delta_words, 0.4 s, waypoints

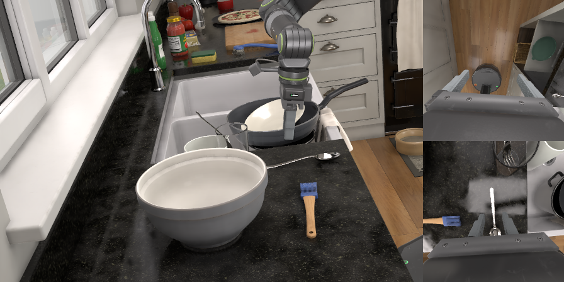R 100 550 1298, -18 98 1, 4 0 100, 39. L 604 417 1076, 0 100 0, -100 0 1, 110. Camera 641, -6 39 92, 99 15 0

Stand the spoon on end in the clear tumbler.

R left 8 down 77 near 2 tipaway 0 L right 0 tipaway 0
